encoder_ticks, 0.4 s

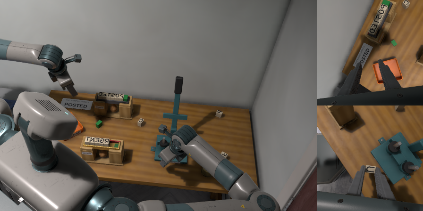R joints 75 46 -82 129 -103 77 3, 490 -124 70, 10 29 -95, 98 -20 4, 27. L joints 103 72 -89 141 -97 94 -138, 462 362 208, 33 10 -94, -39 -89 -23, 46. Torso joints 659. Base. Camera -225 -532 1290, 57 37 -73, 59 -81 5
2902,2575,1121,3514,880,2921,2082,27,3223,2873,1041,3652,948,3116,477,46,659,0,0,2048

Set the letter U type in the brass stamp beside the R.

3026,2409,1124,3561,917,3028,2084,19,3221,2873,1040,3653,946,3115,477,46,660,0,0,2048
